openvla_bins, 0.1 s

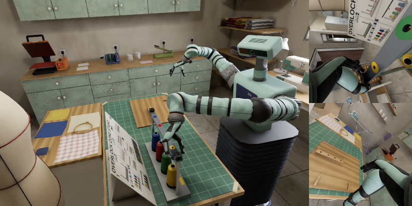R 171 -209 1332, 4 87 49, -97 -8 23, 81, tips 13 -10 103, 18 89 104, 3 90 105. L 87 190 667, 43 90 -8, 78 -33 54, 32, tips 13 -17 105, 20 -62 106, 6 -61 105. Base. Camera 1607, -4 -88 -48

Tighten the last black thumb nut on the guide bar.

128 128 128 128 128 128 255 128 128 128 128 128 128 128 128 128 128 128 128 128 128 128 70 128 128 128 128 129 128 128 129 128 128 128 128
